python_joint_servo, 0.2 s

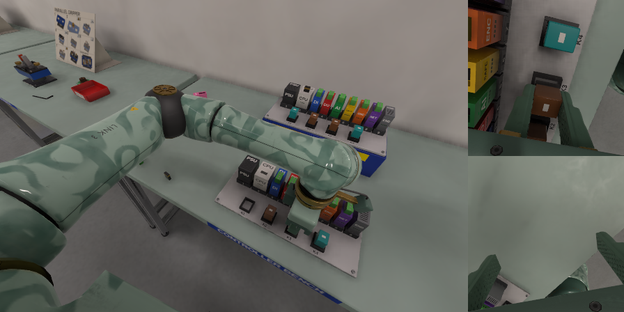R joints 124 73 -97 92 150 -136 115, 452 -469 251, 0 0 -100, -70 -71 0, 110. L joints 92 7 -95 101 115 -104 28, 391 -34 48, -1 0 -100, -99 15 1, 27. Torso joints 295. Base. Head 22 47. Camera 158 30 481, 64 26 -73, 37 -93 0
right.servo_j([2.168, 1.281, -1.689, 1.603, 2.610, -2.382, 2.015])
right.gripper.move(0.110)
left.servo_j([1.605, 0.129, -1.661, 1.769, 2.002, -1.807, 0.492])
left.gripper.move(0.027)
torso.move(0.295)
base.move(0.000, 0.000, 0.000)
head.move(0.381, 0.813)

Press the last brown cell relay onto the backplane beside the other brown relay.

right.servo_j([2.168, 1.281, -1.690, 1.603, 2.610, -2.382, 2.016])
left.servo_j([1.585, 0.129, -1.668, 1.762, 1.978, -1.799, 0.483])
left.gripper.move(0.000)
